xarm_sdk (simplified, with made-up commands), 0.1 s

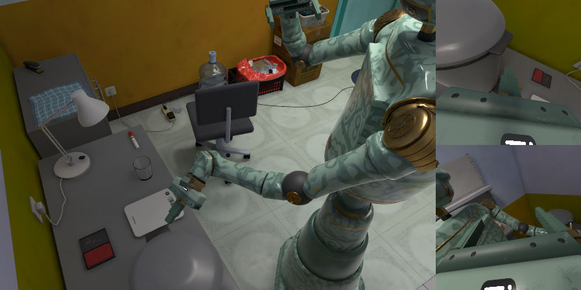R 315 -69 1555, -28 96 -7, 95 26 -18, 110. L 579 320 1063, 39 73 -56, 88 -47 -2, 0. Camera 280 794 1941, 20 -67 -72, -96 -27 -1
right.set_servo_cartesian([315.4, -68.7, 1554.6, -111.0, -78.9, 36.9])
right.set_gripper_position(850)
left.set_servo_cartesian([579.2, 320.1, 1063.3, -178.4, -55.9, 60.3])
left.set_gripper_position(0)

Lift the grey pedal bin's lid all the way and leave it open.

right.set_servo_cartesian([315.2, -68.8, 1554.6, -111.0, -78.9, 36.9])
left.set_servo_cartesian([579.6, 348.7, 1048.1, -177.6, -54.1, 63.7])
left.set_gripper_position(3)
